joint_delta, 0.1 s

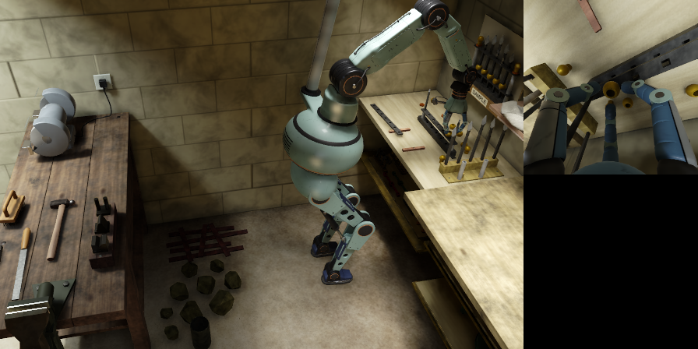R joints -1 37 101 -12 38 -19, 463 -18 798, -7 -12 -99, 86 49 -12, 37, tips 0 -26 146, 23 13 147, -23 13 147. Torso joints 242. Base. Camera -709 -1613 1963, 16 77 -62, 98 -20 0

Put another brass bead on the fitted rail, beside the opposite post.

R482487495506512507501t500501500i500500500m500500500
